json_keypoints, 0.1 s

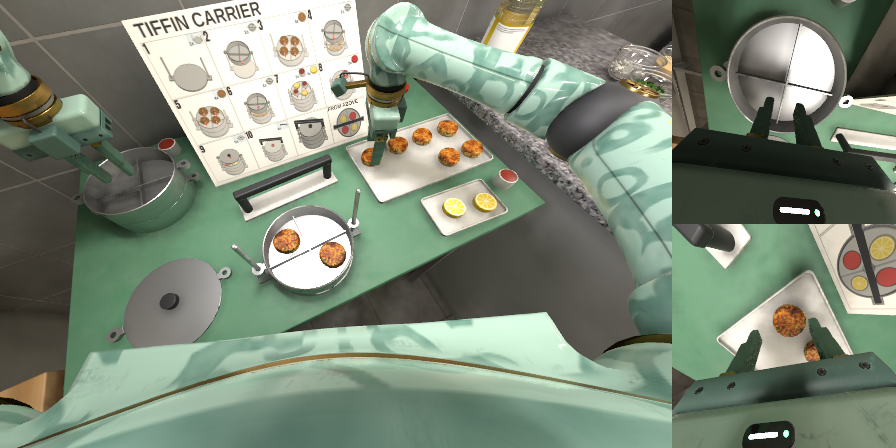R 550 -125 52, -1 0 -100, 100 -4 -1, 66. L 464 378 115, 0 0 -100, 37 -93 0, 29. Base. Camera 158 -5 435, 46 -4 -89, -8 -100 0
{"right": {"points": [551.5, -125.3, 172.5, 507.3, -123.4, 52.8, 593.5, -126.7, 52.1]}, "left": {"points": [464.4, 377.9, 234.7, 473.4, 355.2, 114.7, 455.5, 400.4, 114.7]}, "base": [0.0, 0.0, 0.000]}

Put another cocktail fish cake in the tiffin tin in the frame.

{"right": {"points": [558.2, -132.6, 160.9, 515.2, -131.6, 40.9, 601.4, -133.5, 40.9]}, "left": {"points": [464.2, 378.3, 234.8, 473.2, 355.6, 114.8, 455.3, 400.8, 114.8]}}
